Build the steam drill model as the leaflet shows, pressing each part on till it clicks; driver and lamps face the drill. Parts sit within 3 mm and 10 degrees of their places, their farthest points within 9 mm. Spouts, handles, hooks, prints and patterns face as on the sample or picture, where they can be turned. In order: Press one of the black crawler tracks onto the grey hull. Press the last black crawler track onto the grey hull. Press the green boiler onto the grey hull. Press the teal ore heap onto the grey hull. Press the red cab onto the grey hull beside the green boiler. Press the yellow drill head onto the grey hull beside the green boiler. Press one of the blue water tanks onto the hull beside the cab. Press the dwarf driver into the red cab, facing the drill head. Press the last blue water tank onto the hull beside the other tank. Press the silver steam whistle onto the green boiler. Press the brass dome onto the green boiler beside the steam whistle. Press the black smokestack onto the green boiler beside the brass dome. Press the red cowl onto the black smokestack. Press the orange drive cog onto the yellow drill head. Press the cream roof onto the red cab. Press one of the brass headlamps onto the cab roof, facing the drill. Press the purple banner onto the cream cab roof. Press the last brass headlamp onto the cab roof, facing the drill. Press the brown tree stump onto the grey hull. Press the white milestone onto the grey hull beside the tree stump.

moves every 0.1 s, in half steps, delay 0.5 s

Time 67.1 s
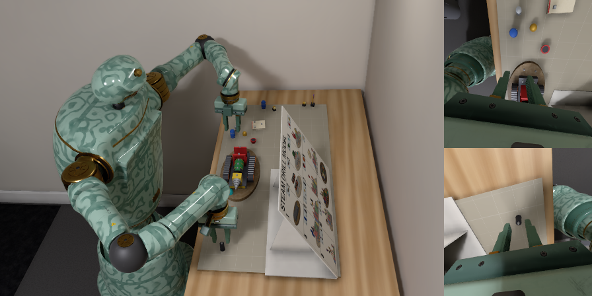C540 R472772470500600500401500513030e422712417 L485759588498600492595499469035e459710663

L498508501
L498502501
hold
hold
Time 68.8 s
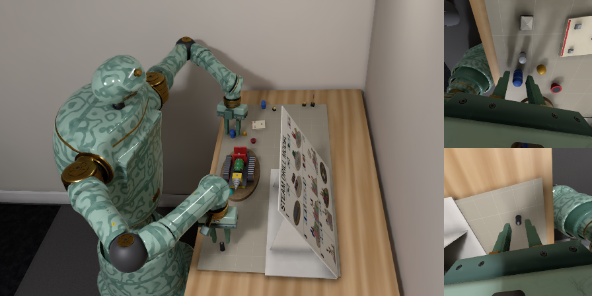C540 R472772470500600500401500513030e423712417 L483780607493598484592500462035e442714672

hold
hold
hold
hold
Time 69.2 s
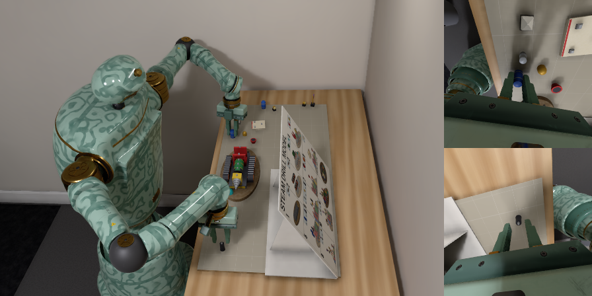C540 R472772470500600500401500513030e423712417 L483780607494598484592499462018e442714672

L499496498
L501480492
L507462481
L516450454
L524446427
L531448410
L533452406e597474438
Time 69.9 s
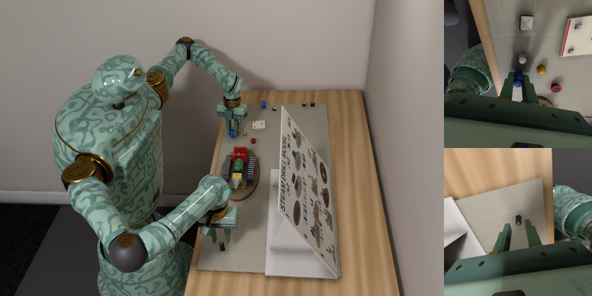C540 R472772470500600500401500513030e423712417 L483780607494598484592500462018e442714672

L533458406
L531464413
L522484431
L515502453
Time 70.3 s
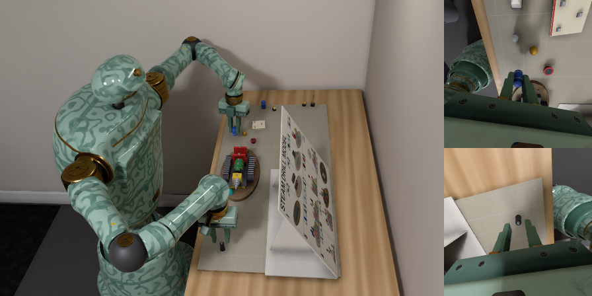C540 R472772470500600500401500513030e423712417 L487770598494599484592500462018e452713668

L507510478
L502512496
L498508501
hold
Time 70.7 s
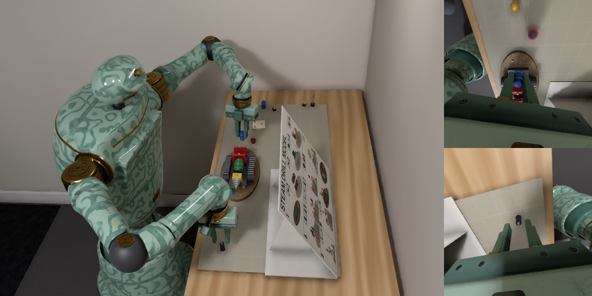C540 R472772470500600500401500513030e423712417 L494761578493599484592500462018e471708654

hold
hold
hold
L499510498
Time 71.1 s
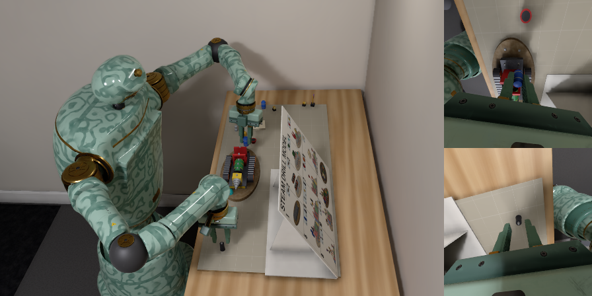C540 R472772470500600500401500513030e423712417 L496762572494598484592500462018e476708649

L497524497
L497532497498500501500
L499532498
L498528501
L497522500
